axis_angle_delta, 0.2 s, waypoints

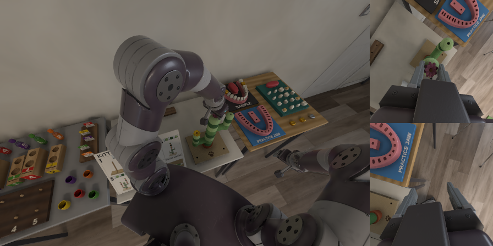R 410 -327 218, 40 -15 -90, -34 -94 1, 78. L 429 57 365, 36 -13 -93, -33 -94 0, 36. Base. Head 25 57. Camera 5 28 891, 50 23 -84, 42 -91 0

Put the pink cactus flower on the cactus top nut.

right position: 0.0 0.0 0.0
left position: 0.0 0.0 -0.1; gripper: 6.3
base: 0.0 0.0 0.0
